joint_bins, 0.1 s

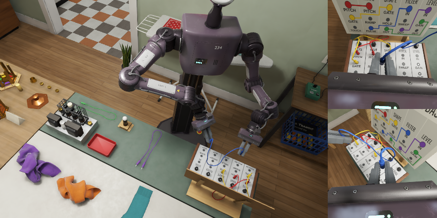R joints 80 37 -101 121 -37 -47 -60, 462 27 276, 62 39 -68, 52 -85 -2, 10. L joints -2 22 6 114 -63 -45 -133, 512 201 232, 63 -33 -70, -46 -89 0, 10. Torso joints 890. Base. Camera 1021 -272 1277, -59 5 -80, 0 100 7

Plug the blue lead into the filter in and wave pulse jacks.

121 114 124 110 135 123 128 1 123 128 131 125 135 133 120 0 127 128 128 128
